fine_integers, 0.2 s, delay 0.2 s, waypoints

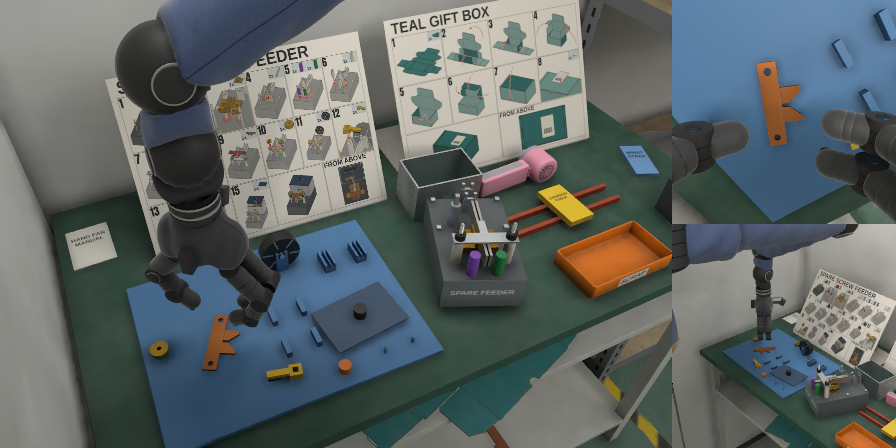R 749 -46 87, 0 0 -100, -85 -53 0, 48, tips 0 -36 163, 15 34 160, -15 34 160. Base. Camera 268 198 734, 52 -51 -69, -69 -72 0
74897,-4552,8730,27461,-15177,-13,4786,0,-3634,16302,1517,3433,16045,-1517,3371,16021,0,0,0

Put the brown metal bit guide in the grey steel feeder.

74897,-4552,5730,28653,-12789,-32,4596,0,-3575,16141,1517,3329,15954,-1517,3302,15996,3,0,-1
